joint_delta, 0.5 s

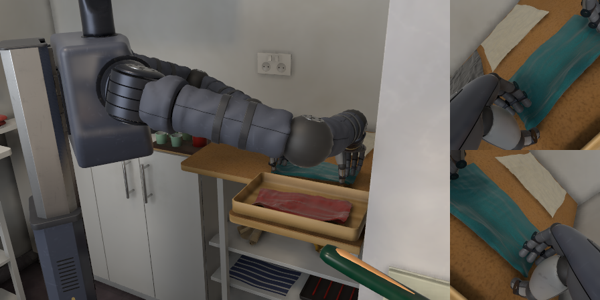R joints 73 40 -87 77 88 -41 -15, 641 -159 893, 3 3 -100, 67 74 4, 33, tips 15 23 124, 21 71 126, 4 71 125, -13 72 122, -27 74 109. L joints 69 11 -91 97 32 -101 107, 524 -4 892, 3 2 -100, -91 -41 -4, 33, tips 15 -23 125, 21 -71 125, 4 -71 125, -12 -71 122, -28 -74 109. Torso joints 720. Base. Camera -102 -1018 1421, 38 85 -37, 91 -42 -3

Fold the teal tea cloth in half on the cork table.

R497494504490508502488499t500500500i500501500m500500500r500499499l500500500 L502506504488497513492500t500501499i500500500m500500500r500500500l500500500 B500500500
